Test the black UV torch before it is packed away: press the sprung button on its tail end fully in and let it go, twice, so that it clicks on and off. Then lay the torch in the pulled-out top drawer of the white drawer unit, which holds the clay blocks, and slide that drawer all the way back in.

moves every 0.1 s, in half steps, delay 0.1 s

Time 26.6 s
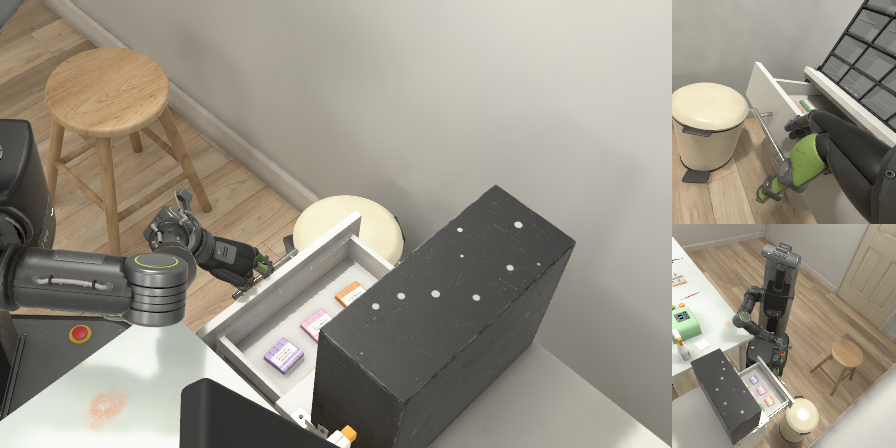C551 R480859508509597524598495481084t516497613i525600609m508600615r488546564l474544558e452773437

R594498421492522502500e497496465
R594498421492522502500m498505498
R593498422492522502500m499506498
R589498424492522502500
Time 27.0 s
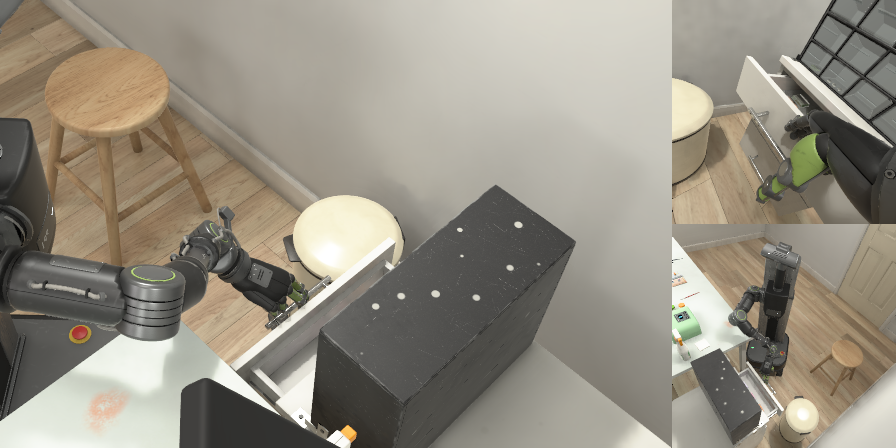C551 R497859493511598518595495469084t516497613i525600609m507600614r488546564l474543558e451771431

R581498431493518503500m499506499
R569496438494514501500m499507499
R553496451
R538496463
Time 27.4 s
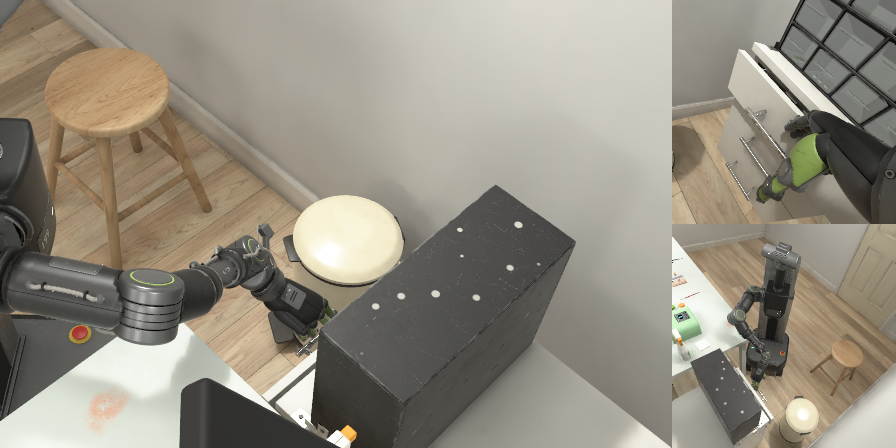C551 R512859481511599513591496459084t516497613i525600609m507603614r488546564l474543558e451771429

R525496476
R516496482
Rm500501500
Rm500498500
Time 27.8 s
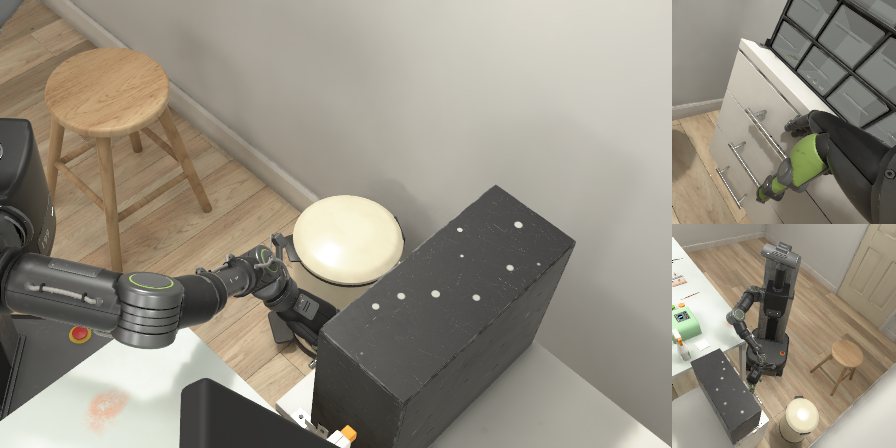C551 R516859477511599513591495459084t516497613i525600609m506605614r488546564l474543558e450771428

R503500499m500499500
hold
R500500500
hold
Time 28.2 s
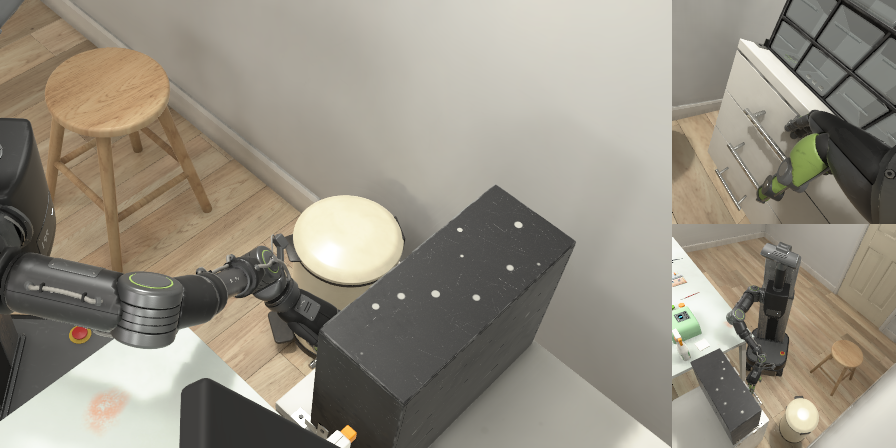C551 R517859476512599513591495458084t516497613i525600609m507601615r488546564l474543558e450771428

R495498504
R483492515
R467482533
R447468556e502488511
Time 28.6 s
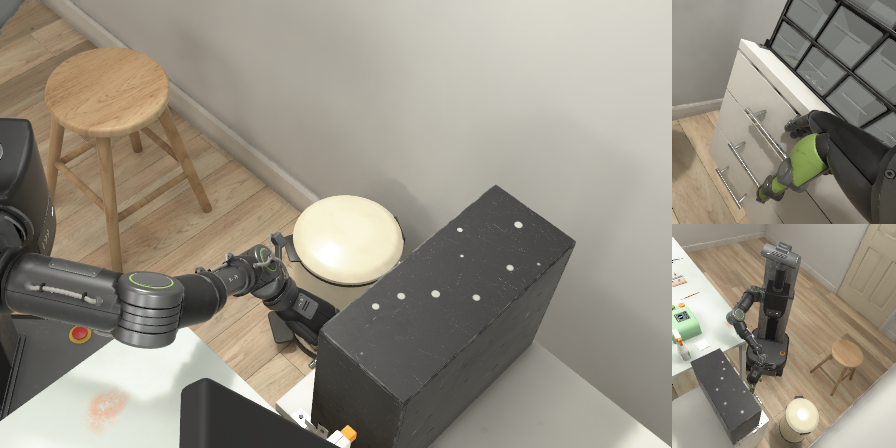C551 R515858478512599513591495458084t516497613i525600609m507603614r488546564l474543558e450771428

R434456569
R430448571m500499500
R438446562
R453458546
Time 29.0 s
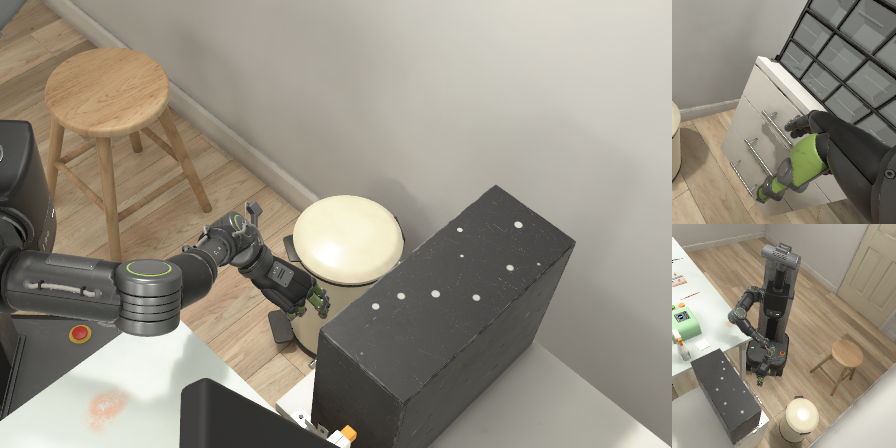C551 R503850490512598513591494458084t516497613i525600609m507602614r488546564l474543558e451767430

R469470530
R483484515
hold
hold
